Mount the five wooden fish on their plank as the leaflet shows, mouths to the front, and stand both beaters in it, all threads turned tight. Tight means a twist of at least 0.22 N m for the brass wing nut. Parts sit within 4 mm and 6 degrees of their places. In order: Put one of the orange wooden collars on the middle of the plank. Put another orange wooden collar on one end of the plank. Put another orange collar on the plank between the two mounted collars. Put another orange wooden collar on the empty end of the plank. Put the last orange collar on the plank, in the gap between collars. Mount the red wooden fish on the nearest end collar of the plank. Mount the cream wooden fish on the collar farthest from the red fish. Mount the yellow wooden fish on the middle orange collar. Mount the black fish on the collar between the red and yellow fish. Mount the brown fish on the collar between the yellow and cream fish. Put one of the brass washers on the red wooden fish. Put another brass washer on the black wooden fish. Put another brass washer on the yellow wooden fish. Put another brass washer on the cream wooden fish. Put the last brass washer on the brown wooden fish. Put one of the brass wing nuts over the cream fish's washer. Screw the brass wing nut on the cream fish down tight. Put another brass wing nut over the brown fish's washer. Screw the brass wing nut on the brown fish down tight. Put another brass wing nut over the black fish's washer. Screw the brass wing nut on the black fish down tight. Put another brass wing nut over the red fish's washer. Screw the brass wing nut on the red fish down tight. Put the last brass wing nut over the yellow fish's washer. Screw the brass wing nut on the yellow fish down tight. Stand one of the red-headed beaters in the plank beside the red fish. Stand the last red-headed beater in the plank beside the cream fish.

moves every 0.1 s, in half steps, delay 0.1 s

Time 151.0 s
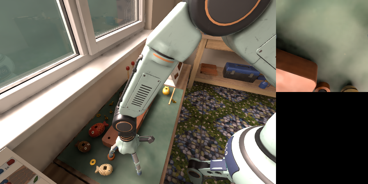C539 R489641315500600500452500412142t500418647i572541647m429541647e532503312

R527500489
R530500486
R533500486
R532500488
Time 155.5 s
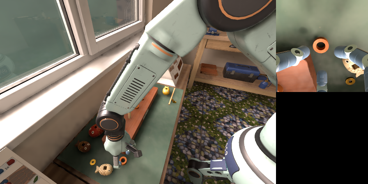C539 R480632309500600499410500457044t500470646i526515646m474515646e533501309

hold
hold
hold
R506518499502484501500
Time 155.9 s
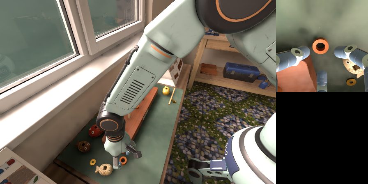C539 R480633309500600499409500458044t500470646i526515646m474515646e533501309

R511538498502472501500t500504500i496498500m504498500
R508546498500480500500
R503544499t500505500i496498500
R500526500t500504500i496497500m504498500
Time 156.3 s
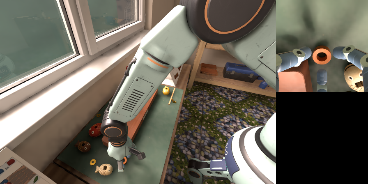C539 R482642309500600500416500446036t500474646i523513646m477513646e529507309

Rt500504500i496497500m504498500
Rt500504500i496498500
Rt500504500i496498500m504498500
Rt500505500i496498500m504498500
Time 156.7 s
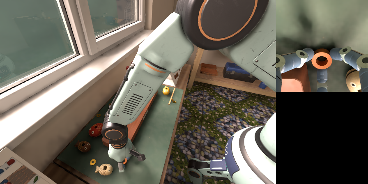C539 R482642309500600500416500446028t500478647i519511647m481511647e529507309

Rt500502499i497498499m503498499
Rt500506497i491495496m508495496
Rt500510495i486492493m513492493
Ri486492493
Ri487492493
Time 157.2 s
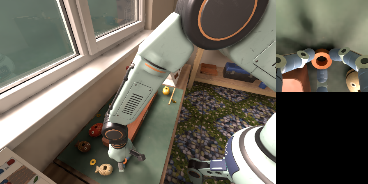C539 R482643309500600500416500446025t500479646i517511646m482510646e529507309

hold
Ri488492494
hold
hold
R504476501
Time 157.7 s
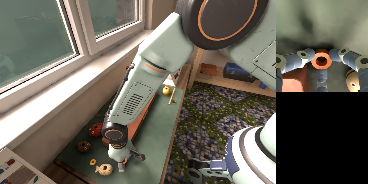C539 R482643309500600500416500446025t500479646i517510646m482510646e529507309

R509448501
R520422510
R533410526
R536416550
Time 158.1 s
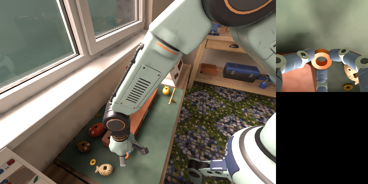C539 R486627312500600500416500446025t500479646i517510646m482510646e538495310

R536428573
R529444591
R521458600
R510472605
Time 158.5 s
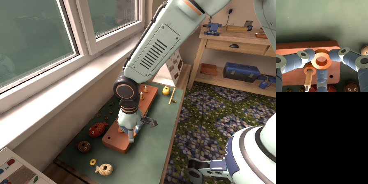C539 R492614330500600500416500446025t500479646i517510646m482510646e548486318

R500480610501500498500i489491494
R488488609
R478494603
R472504580
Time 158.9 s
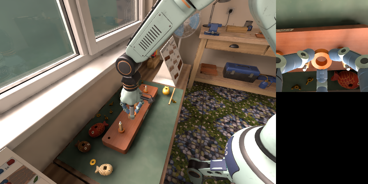C539 R490611354500600500416500446025t500479646i517510646m482510646e548489328

R470510552501500498500
R481508526
hold
hold
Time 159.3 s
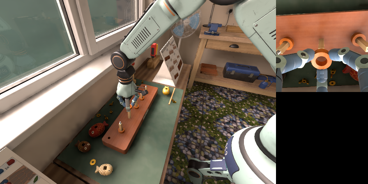C539 R486612361501600500416501446025t500479646i518510646m482510646e545494332

R501500498502500501500
hold
R500500500
hold
R499504502
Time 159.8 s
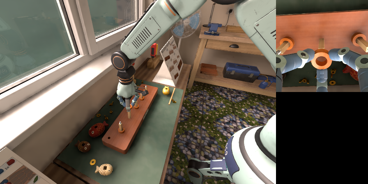C539 R486612361501600500416501446025t500479646i518510646m482510646e545494332

R499512502
R499518502
R500522500
R500522500
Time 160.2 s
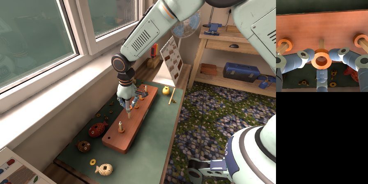C539 R486616362501600500416501446025t500479646i518510646m482510646e544496332

R500520500
R500514500
R500508500
hold
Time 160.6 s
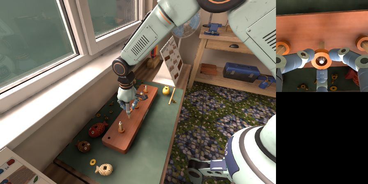C539 R486619362501600500416501446025t500479646i518510646m482510646e543497333

Rm511492494
R500500500
hold
R500502500
